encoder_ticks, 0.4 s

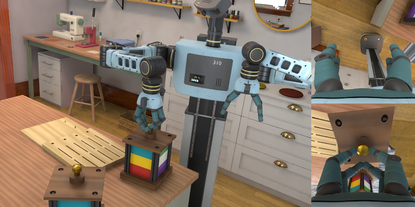R joints 96 35 -86 90 -85 97 159, 505 -138 212, 0 0 -100, 24 97 0, 20, tips 18 -18 130, 19 18 131, -19 6 126, -19 -5 126. L joints 101 53 -76 122 -72 105 -18, 370 169 277, 0 0 -100, 0 -100 0, 112, tips 19 66 131, 19 -66 131, -19 -66 131, -19 66 131. Torso joints 722. Base. Camera 1513 147 712, -90 -24 -36, -28 96 8
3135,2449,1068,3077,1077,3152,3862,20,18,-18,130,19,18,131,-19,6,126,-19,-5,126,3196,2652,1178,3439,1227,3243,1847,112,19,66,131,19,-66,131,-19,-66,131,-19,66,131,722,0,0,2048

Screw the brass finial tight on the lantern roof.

3131,2439,1072,3078,1075,3155,3728,29,18,-23,131,19,23,131,-19,15,127,-19,-14,127,3196,2652,1179,3439,1227,3243,1847,112,19,66,131,19,-66,131,-19,-66,131,-19,66,131,722,0,0,2048
